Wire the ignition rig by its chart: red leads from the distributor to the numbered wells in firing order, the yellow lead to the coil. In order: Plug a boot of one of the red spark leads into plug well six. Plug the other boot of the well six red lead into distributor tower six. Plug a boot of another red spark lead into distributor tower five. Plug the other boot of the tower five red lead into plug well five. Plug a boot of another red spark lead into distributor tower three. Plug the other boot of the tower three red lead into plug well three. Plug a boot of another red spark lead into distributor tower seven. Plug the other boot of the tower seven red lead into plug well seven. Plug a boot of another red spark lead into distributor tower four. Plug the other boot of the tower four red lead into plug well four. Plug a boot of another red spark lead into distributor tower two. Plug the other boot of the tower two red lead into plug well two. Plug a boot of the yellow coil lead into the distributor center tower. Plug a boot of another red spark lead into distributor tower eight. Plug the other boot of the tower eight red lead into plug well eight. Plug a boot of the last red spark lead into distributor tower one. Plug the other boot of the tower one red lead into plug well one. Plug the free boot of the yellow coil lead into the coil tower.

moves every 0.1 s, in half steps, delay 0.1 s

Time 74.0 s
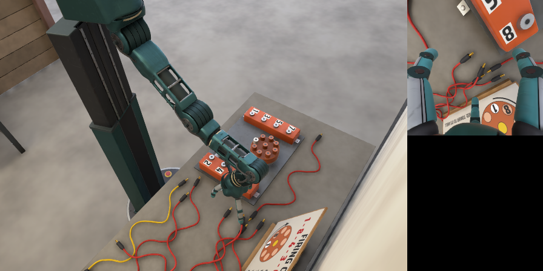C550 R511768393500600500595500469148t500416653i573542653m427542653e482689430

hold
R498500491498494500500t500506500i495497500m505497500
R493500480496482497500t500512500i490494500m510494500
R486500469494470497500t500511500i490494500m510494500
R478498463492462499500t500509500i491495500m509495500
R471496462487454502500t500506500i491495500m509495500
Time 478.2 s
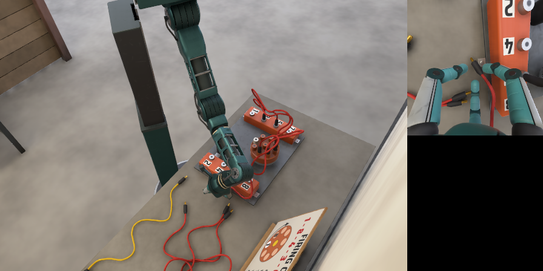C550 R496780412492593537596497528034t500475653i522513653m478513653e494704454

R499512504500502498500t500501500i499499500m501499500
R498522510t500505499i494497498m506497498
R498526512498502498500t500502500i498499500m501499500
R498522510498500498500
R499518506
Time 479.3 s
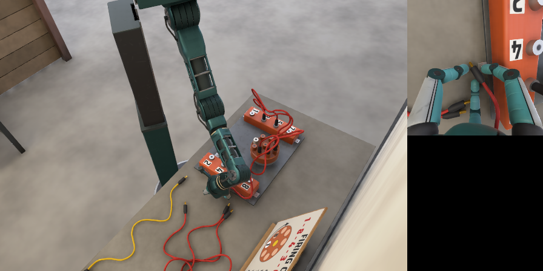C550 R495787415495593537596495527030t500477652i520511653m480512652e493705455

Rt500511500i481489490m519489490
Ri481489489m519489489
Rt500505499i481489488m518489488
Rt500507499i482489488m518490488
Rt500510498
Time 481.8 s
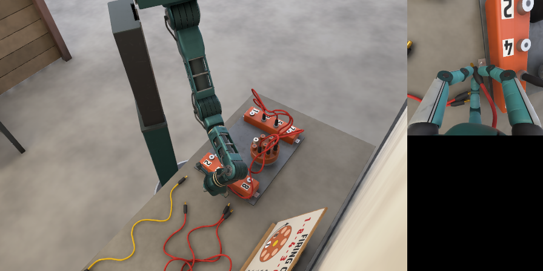C550 R494779413500594533598493521013t500487653i513508651m487508650e490707457

R483468493478524486500
R481462492473526483500
R483456493467526480500
R485450493464524477500
R489446496462522477500
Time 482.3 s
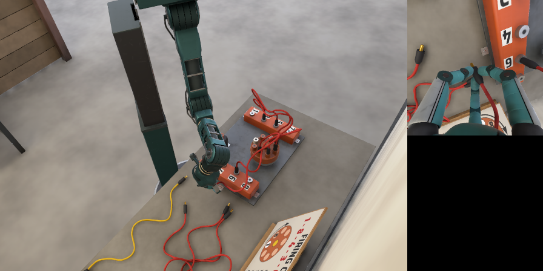C550 R490769410519598507598481502013t500487653i513508651m487508650e482715468

R492442500462522475500
R495440503465522471500
R498436502467522469500
R500436500471524468500
R502436500474524467500
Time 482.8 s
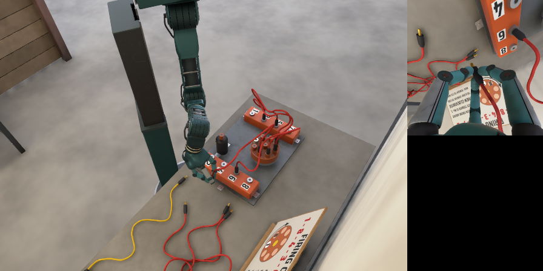C550 R489753409540587470590456492013t500487653i513508651m487508650e476720484

R502434500474524465500
R502432500476524463500
R506430503476522463500
R510430502479518461500
R518428501479514461500
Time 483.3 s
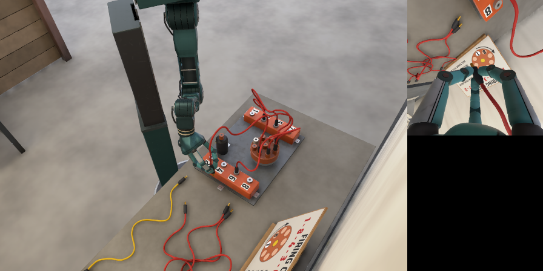C550 R491734409555561443568428488013t500487653i513508651m487508650e473722494

R526430503479512461500
R532432502481508460500
R536438503485506463500
R536446503488502465500
R534456504491500470500
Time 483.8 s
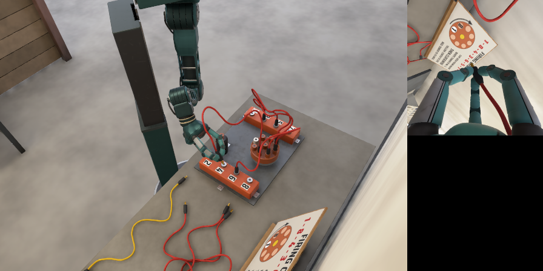C550 R498716409565530430539408496012t500488653i513508651m487507650e473722500

R526466503492500476500
R520472502493500480500
R512484500
hold
R500500500500498500500
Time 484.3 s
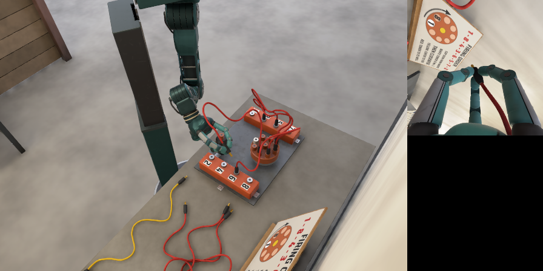C550 R504708409568515429523403501010t500489653i514508651m490506648e474722502

hold
hold
hold
R495516505503502507500
R488534510508502514500
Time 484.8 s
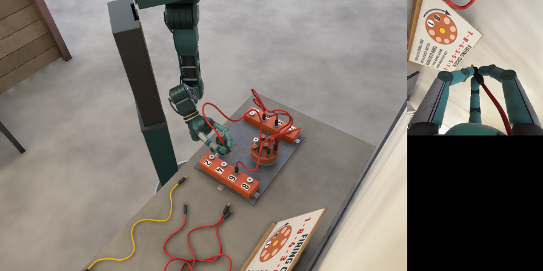C550 R504708409569516429523403501011t500489653i514508651m489507649e474722502

R481550517512502521500
R476560520513504527500
R471566527516504532500
R465570532520504532500
R460570537520504532500
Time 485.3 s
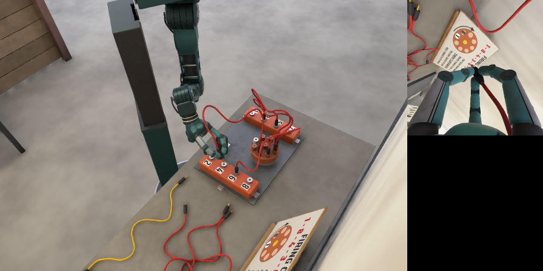C550 R497724415561539430544411489011t500489653i514508651m488507649e474722507

R460568541520502534500
R464556538519502530500
R469546535518502526500
R472534527513502519500
R479524523510500514500
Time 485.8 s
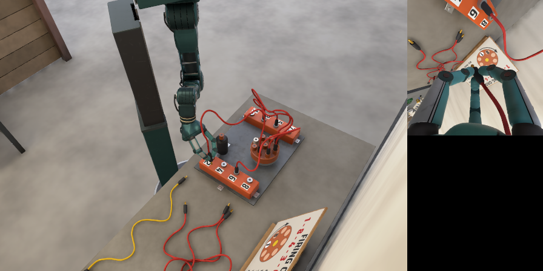C550 R488740424546564438565428475011t500489653i514508651m488507649e474722513

R488512512506500509500
R497504504
R500500500
hold
B499500501
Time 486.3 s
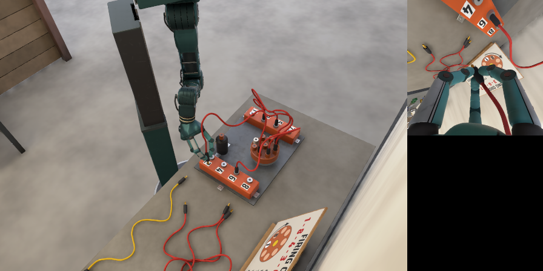C550 R485742427542568440569433472011t500489653i514508651m488507649e474722515

B494500509
B484500524
B472499542
B462498556
R492498499 B456497565
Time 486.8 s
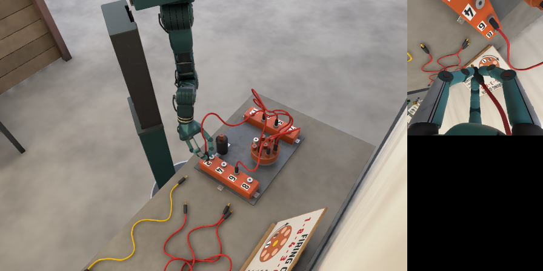C550 R485742428547568444571433478011t500489653i514508651m488507649e467722514

B453497568
B454497567
R504502499 B458498562
B465498552
B475499537
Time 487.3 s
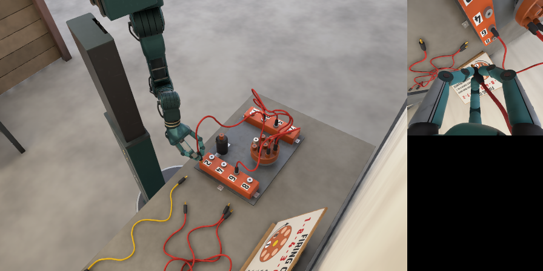C550 R478742427559568457574433495011t500489653i514508651m488507649e441722508

B487499519
R504500503 B500500507
R506500503 B514500509
B529500518
B543501528
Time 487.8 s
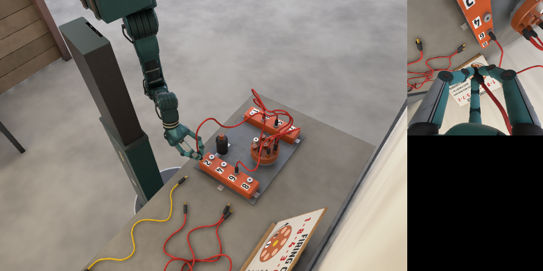C550 R480742429562568461574432500011t500489653i514508651m488507649e435722506

B553501535
B560502539
B563502541
B562502540
B558502536
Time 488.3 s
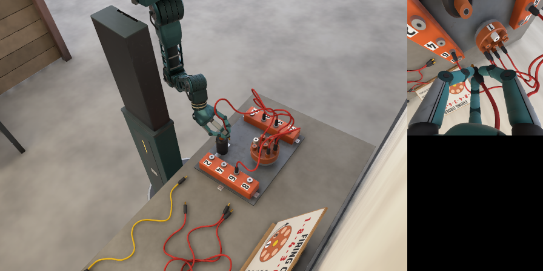C550 R509742457566568469574433509011t500489653i514508651m488507649e453722525

B550502531
B539501524
B525501514
B511500506
hold
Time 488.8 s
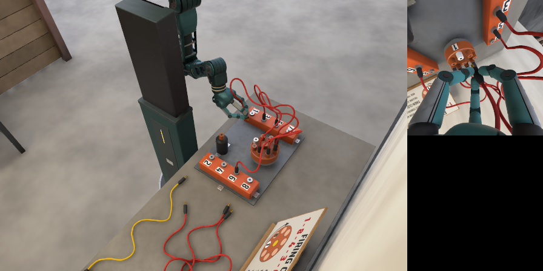C550 R527742479569568475572433516011t500489653i514508651m488507649e467722543

hold
hold
hold
hold
hold
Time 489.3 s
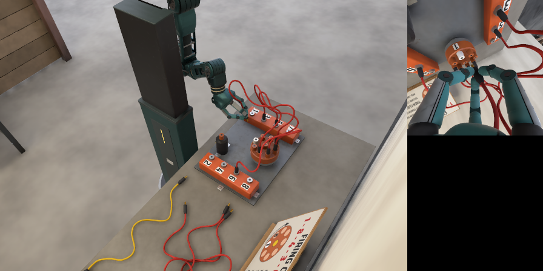C550 R526742478569568475572433516011t500489653i514508651m488507649e467722544

hold
hold
hold
hold
hold
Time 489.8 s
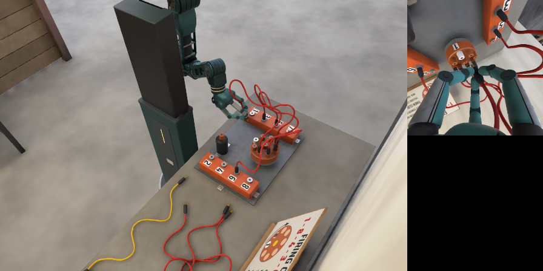C550 R526742478569568475572433516011t500489653i514508651m488507649e467722544

hold
hold
hold
R507490497498498498500
R517478495495498495500
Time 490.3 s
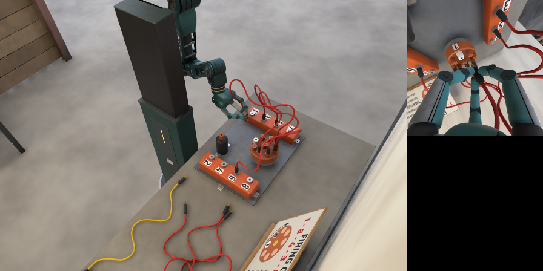C550 R527742478569568475572433516011t500489653i514508651m488507649e467722544

R526468493493496495500
R532464490493496493500
R541460485492496490500
R550456483490496488500
R554452482493500484500
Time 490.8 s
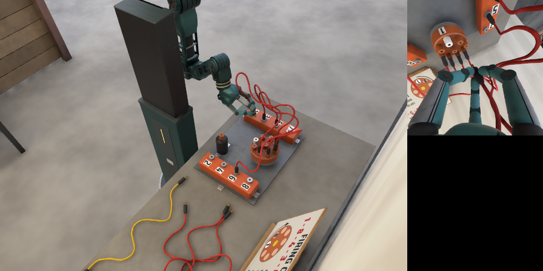C550 R535733475574561473567429523011t500489653i514508651m488507649e470722538

R556450482495504481500
R557450486498510479500
R555450490500514476500
R552452495505520472500
R551458501512524470500
